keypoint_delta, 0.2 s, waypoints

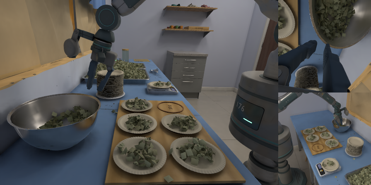R -177 181 572, -30 95 1, -95 -30 2, 24. Base. Camera 342, 1 33 94, 100 -3 0

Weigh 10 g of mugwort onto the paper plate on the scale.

R475494449496500497496498491 B500500500
